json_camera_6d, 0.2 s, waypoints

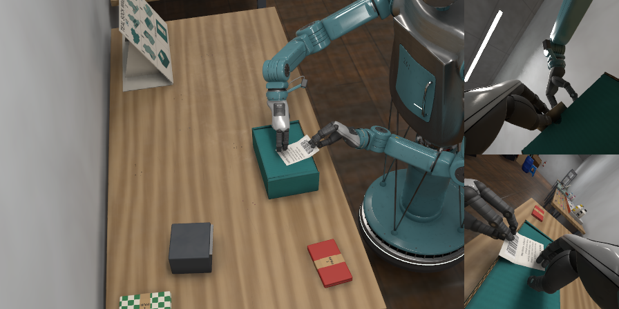R 156 -39 1779, 6 71 70, -4 71 -71, 31, tips 17 24 125, 21 69 125, 4 71 126. L 251 -34 1764, -89 45 1, 31 61 73, 0, tips 15 -38 125, 21 -51 126, 4 -51 125. Base. Camera 2119, -7 -70 -71
{"right": {"position": [0.156, -0.039, 1.779], "rotation": [0.997, -0.018, -0.073, -0.039, 0.706, -0.707], "gripper": 0.031, "thumb": [0.017, 0.024, 0.125], "index": [0.021, 0.069, 0.125], "middle": [0.004, 0.071, 0.126]}, "left": {"position": [0.251, -0.034, 1.764], "rotation": [-0.322, -0.657, 0.681, 0.314, 0.605, 0.732], "gripper": 0.000, "thumb": [0.015, -0.038, 0.125], "index": [0.021, -0.051, 0.126], "middle": [0.004, -0.051, 0.125]}, "base": [0.000, 0.000, 0.000]}

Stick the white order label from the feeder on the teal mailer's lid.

{"right": {"position": [0.153, -0.056, 1.783], "rotation": [0.997, -0.020, -0.078, -0.041, 0.709, -0.704], "gripper": 0.031, "thumb": [0.016, 0.024, 0.125], "index": [0.021, 0.069, 0.125], "middle": [0.004, 0.072, 0.126]}, "left": {"position": [0.249, -0.034, 1.762], "rotation": [-0.321, -0.654, 0.685, 0.310, 0.611, 0.728], "gripper": 0.000, "thumb": [0.018, -0.062, 0.116], "index": [0.019, -0.036, 0.120], "middle": [0.005, -0.044, 0.122]}, "base": [0.000, 0.000, 0.000]}
